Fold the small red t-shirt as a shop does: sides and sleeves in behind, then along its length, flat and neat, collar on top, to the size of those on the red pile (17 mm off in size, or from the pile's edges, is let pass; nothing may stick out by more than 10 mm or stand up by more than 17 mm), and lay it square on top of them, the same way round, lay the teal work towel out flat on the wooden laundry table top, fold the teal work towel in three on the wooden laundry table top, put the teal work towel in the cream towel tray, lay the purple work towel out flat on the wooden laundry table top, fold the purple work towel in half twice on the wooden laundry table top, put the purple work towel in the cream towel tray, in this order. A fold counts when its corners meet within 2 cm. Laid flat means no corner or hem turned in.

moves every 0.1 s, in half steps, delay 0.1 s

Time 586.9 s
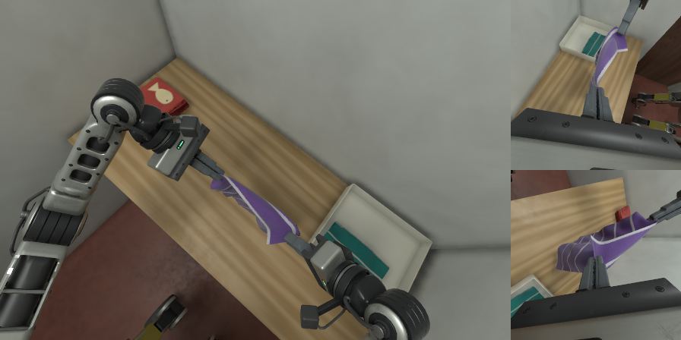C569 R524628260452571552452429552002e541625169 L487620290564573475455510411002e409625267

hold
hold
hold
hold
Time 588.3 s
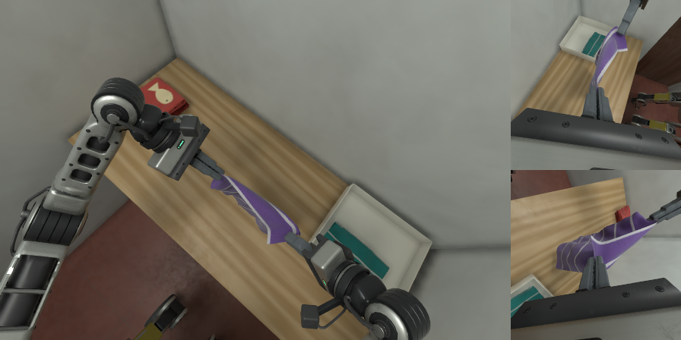C569 R524627260452571552452429552002e542625170 L487619291564573475455510411002e410625268

R505504503500500500500 B543500500
B552500500
B559500500
B562500501
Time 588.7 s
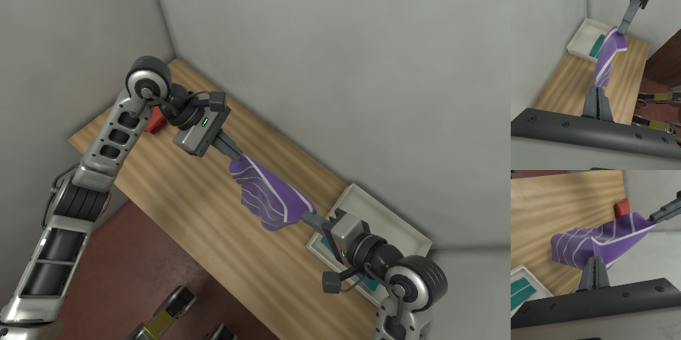C569 R536628273452571552452429552002e553625183 L498620304564573475455510411002e421625281

B563500501
R500500500 B561500500
B556500500
B549500500
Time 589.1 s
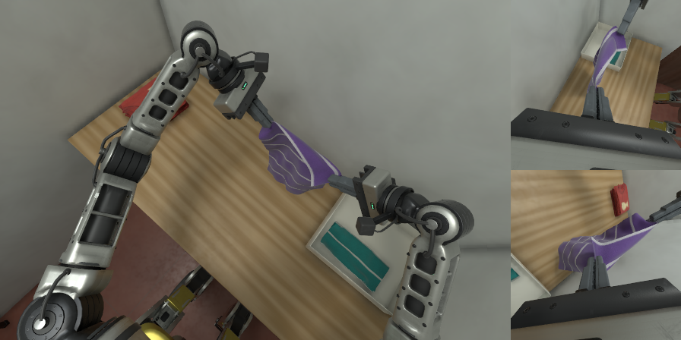C569 R553628295452571552452429552002e570625204 L516620325564573475455510411002e438625302

B539500500
B528500500
B516500500
hold
